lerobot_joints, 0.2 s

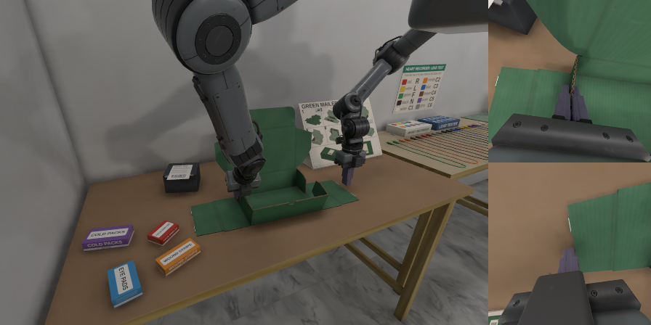R joints 52 22 -113 96 -56 -39 1, 245 -93 30, -1 -3 -100, 35 94 -3, 0. L joints 38 59 -100 95 4 -24 -106, 407 291 49, 51 -22 -83, -39 -92 0, 7. Torso joints 619. Base. Camera -126 684 461, 72 -56 -41, -62 -78 -1
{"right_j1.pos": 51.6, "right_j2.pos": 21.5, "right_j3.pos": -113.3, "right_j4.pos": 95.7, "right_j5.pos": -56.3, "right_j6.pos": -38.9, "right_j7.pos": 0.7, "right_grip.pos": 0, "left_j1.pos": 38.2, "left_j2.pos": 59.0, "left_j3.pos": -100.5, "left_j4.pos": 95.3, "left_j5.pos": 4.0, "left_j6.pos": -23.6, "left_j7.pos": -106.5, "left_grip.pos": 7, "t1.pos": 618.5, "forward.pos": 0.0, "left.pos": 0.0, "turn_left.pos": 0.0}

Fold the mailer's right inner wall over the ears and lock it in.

{"right_j1.pos": 50.4, "right_j2.pos": 21.1, "right_j3.pos": -114.2, "right_j4.pos": 93.0, "right_j5.pos": -53.4, "right_j6.pos": -38.7, "right_j7.pos": -1.9, "right_grip.pos": 1, "left_j1.pos": 36.0, "left_j2.pos": 58.2, "left_j3.pos": -101.3, "left_j4.pos": 93.4, "left_j5.pos": 9.1, "left_j6.pos": -21.8, "left_j7.pos": -108.5, "left_grip.pos": 5, "t1.pos": 618.2, "forward.pos": 0.1, "left.pos": 0.0, "turn_left.pos": 0.0}
